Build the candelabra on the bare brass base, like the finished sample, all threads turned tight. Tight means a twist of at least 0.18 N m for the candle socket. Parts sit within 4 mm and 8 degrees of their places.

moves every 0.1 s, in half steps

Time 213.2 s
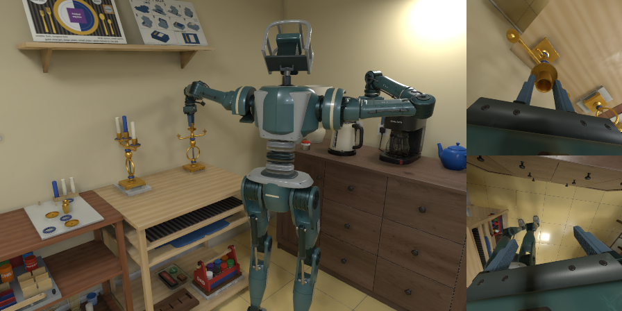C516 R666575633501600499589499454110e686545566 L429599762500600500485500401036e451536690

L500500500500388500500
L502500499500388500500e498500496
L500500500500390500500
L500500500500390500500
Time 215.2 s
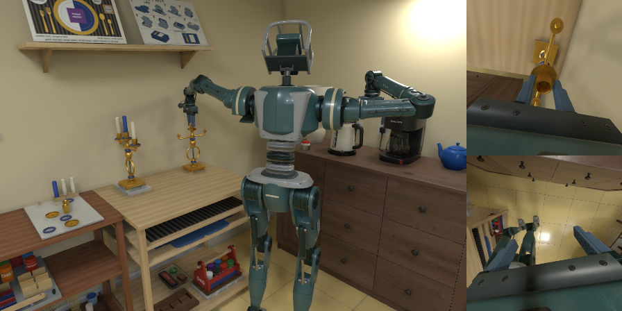C516 R666574633501600499589499454110e686545566 L429599762500600500430500571036e456528693

L500498500498388501500
L500500500497390499500
L500500500500396500500
L499502498500434500500
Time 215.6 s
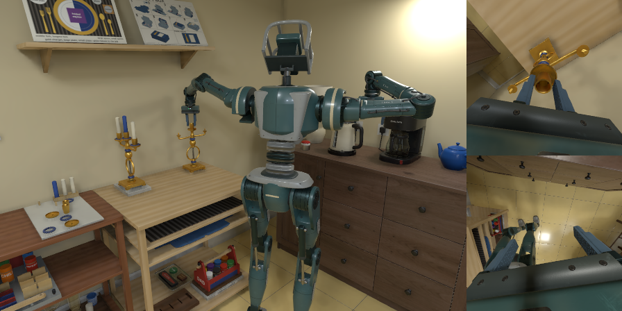C516 R666575633501600499589499454110e686545566 L429599761500600500400500503036e459526695

L500500500500476500500
L500500500500496500500
hold
hold
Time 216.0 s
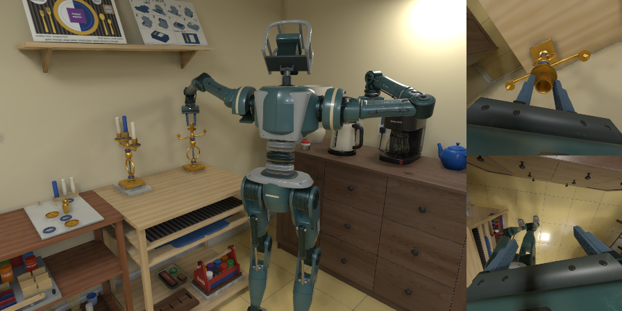C516 R666575633501600499589499454110e686545566 L429599761500600500400500498036e459526695

L500498500500546500481
L500500500500592500500
L500500500500610500500
L498500501500610500500
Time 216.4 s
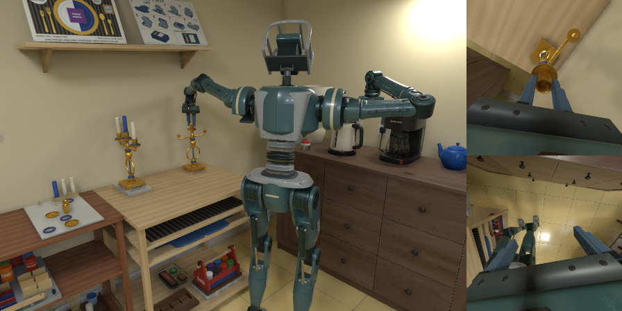C516 R666575633501600499589499454110e686545566 L430599762500600500418500557030e458527694

L498500501500612500500
L498500501502612499500
L500500500502612499500
L500500500502610499500
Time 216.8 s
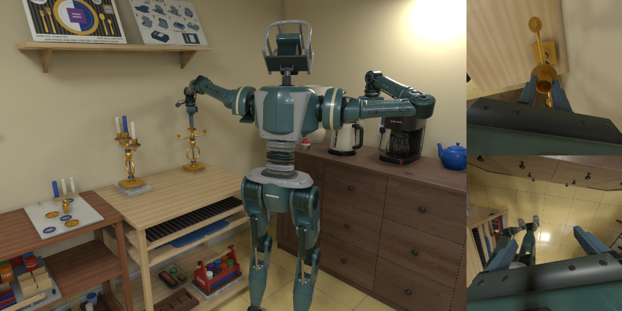C516 R666575633501600499589499454110e686545566 L430599762500600500485500599030e456529693

L500500500501610502500
L500500500503612501500
L500500500502612499500
L499500498500612500500
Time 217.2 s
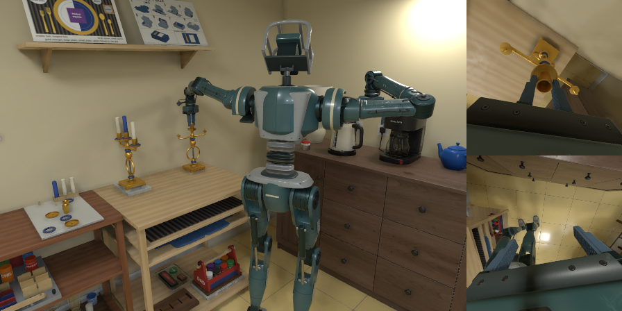C516 R666575633501600499589499454110e686545566 L430599762500600500561500579030e454531692

L499498498500612500500
L499498498502612499500
L499498498502610499500
L499498498500610500500
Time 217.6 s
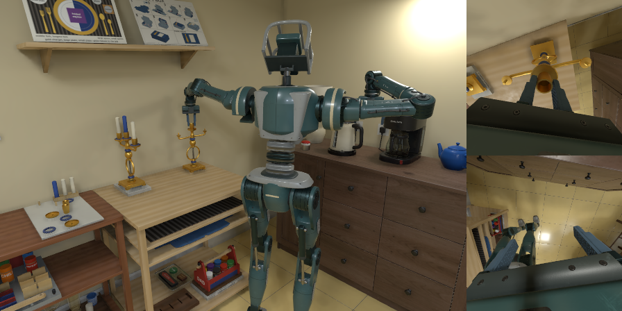C516 R666575633501600499589499454110e686545566 L430599762500600500600500510030e453533691

L499498498500612500500
L499498498500612500500
L497498499500612500500
L497498499502612499500
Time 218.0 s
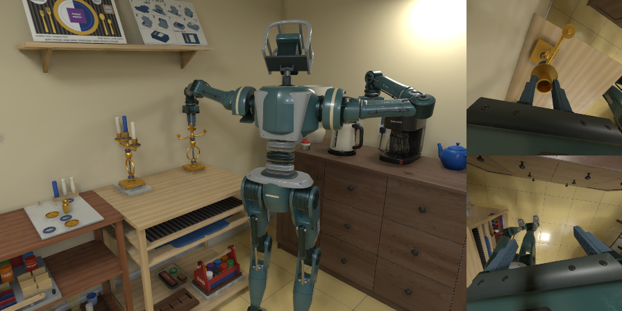C516 R666575633501600499589499454110e686545566 L430599762500600500581500442030e452534691

L497498499502610499500
L497498499501610502500
L497498499501612502500
L497498499501612502500
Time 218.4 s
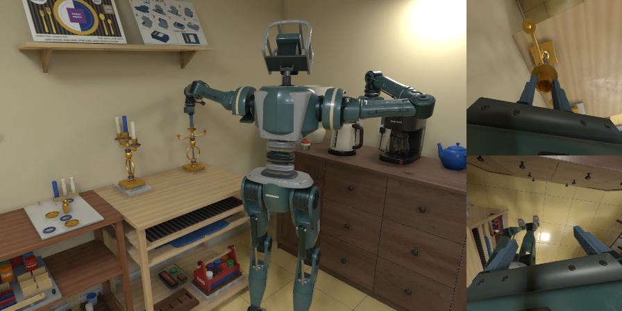C516 R666575633501600499589499454110e686545566 L430599762500600500504500400030e451536690

L497498499501610502500
L497498499503612501500e492510497
L497498499502612499500
L497498499500604500500
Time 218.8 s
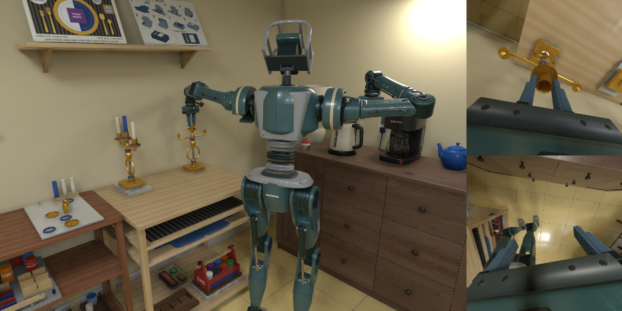C516 R666575633501600499589499454110e686545566 L430599761500600500431500428030e451537689

L497498499500566500500
L497498499501526502500
hold
L497498499500502500500
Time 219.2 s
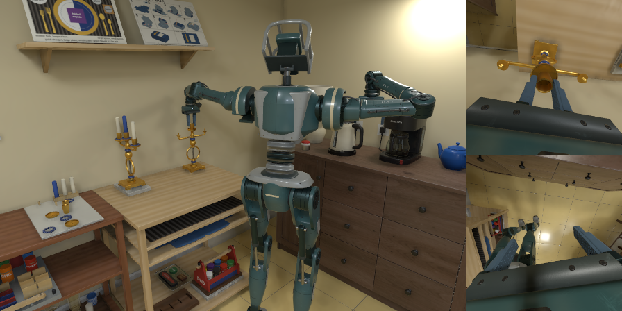C516 R666575633501600499589499454110e686545566 L430599762500600500418500443030e450537689

hold
hold
L497498499500454500510
L499498498500408500506
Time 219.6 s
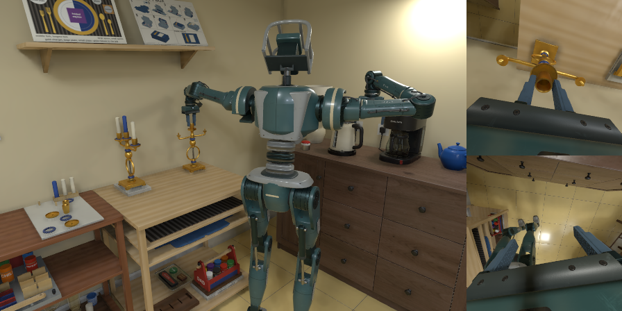C516 R666575633501600499589499454110e686545566 L429599761500600500431500427037e451537690

L500498500500388500500
L500500500500388500500e498502496
L500500500500388500500
L502500499499386498500
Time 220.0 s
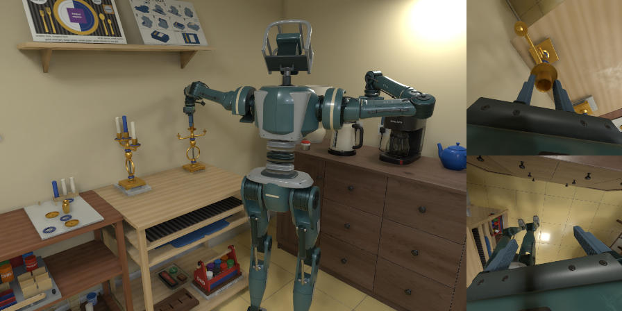C516 R666575633501600499589499454110e686545566 L429599761500600500507500400036e451537689

L501498502500386500500
L500500500500388500500
L500500500500388500500
L500500500500388500500
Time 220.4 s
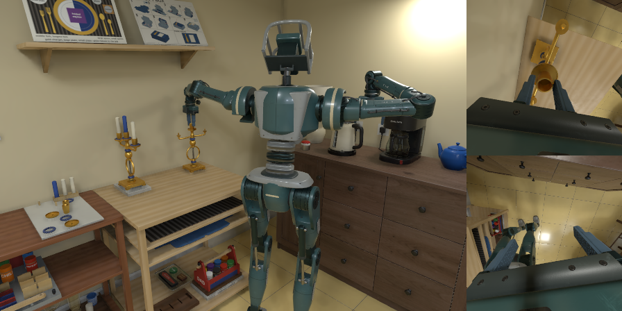C516 R666575633501600499589499454110e686545566 L429599761500600500578500437036e451535690

L500500500500388500500
L502500499500394500500
L500500500500432500500
hold
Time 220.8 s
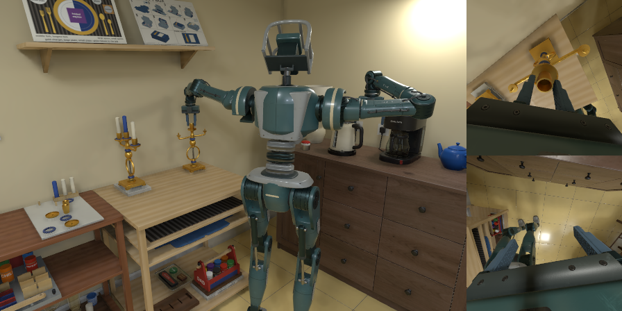C516 R666575633501600499589499454110e686545566 L430599761500600500600500493036e452533690

L500500500500496500500
hold
L500500500
hold
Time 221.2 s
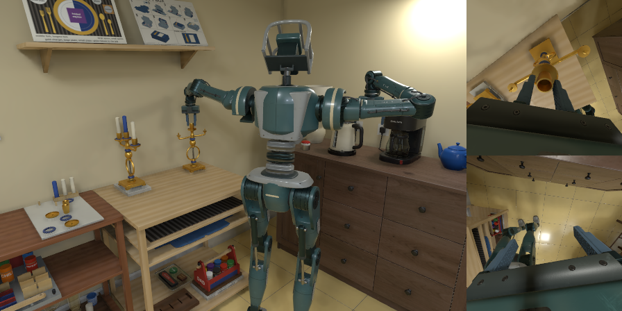C516 R666575633501600499589499454110e686545566 L430599761500600500600500493036e452533690

L500500500500508500482
L500500500500544500500
L500500500500584500500
L498500501500604500500
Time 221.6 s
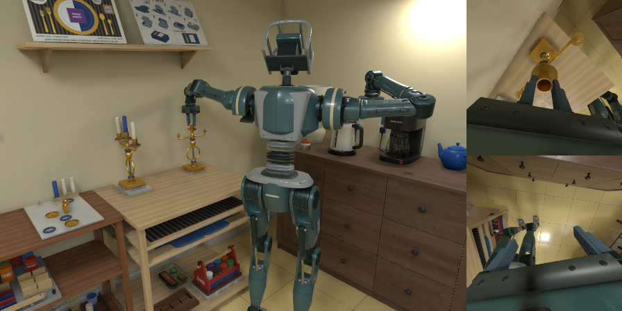C516 R666575633501600499589499454110e686545566 L430599761500600500589500455029e452534690

L498500501500602500500
L497500499500566500500
L497500499500526500500
hold
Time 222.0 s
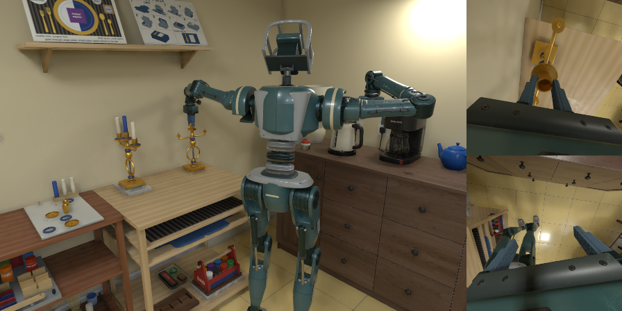C516 R666575633501600499589499454110e686545566 L430599761500600500565500424029e452535690

hold
L500500500500536500500
L500500500500564500500
L500500500500550500500
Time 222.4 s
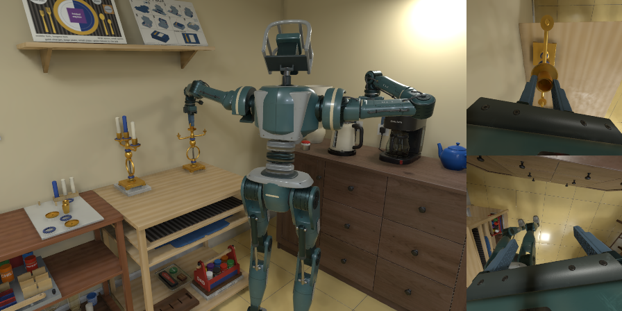C516 R666575633501600499589499454110e686545566 L429599761500600500543500410030e451535690

L500500500500522500500
L500500500
hold
L500500500500502500513
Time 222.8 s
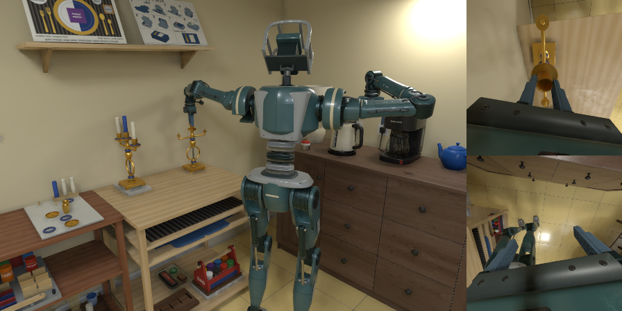C516 R666575633501600499589499454110e686545566 L429599761500600500539500408029e451535690

hold
hold
hold
L500498500
